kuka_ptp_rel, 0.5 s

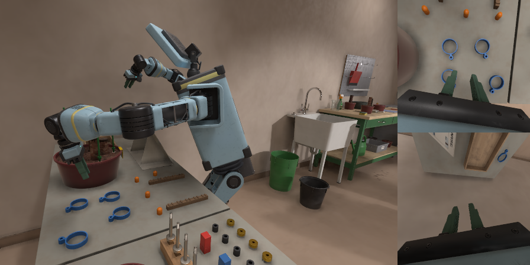R joints 140 55 -93 104 70 -99 -102, 559 -370 1206, 52 -37 -77, 58 81 0, 24. L joints 107 60 -92 83 -80 95 45, 477 411 921, -28 -12 -95, -37 93 0, 32. Torso joints 442. Base. Camera 56 1169 1301, 0 -97 -25, -100 -1 4

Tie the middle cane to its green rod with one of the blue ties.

R: PTP_REL {A1 -0.09, A2 0.01, A3 -0.05, A4 0.04, A5 -0.03, A6 0.05, A7 0.05}
L: PTP_REL {A1 0.51, A2 2.71, A3 -2.27, A4 9.48, A5 -8.11, A6 -7.09, A7 -11.87}
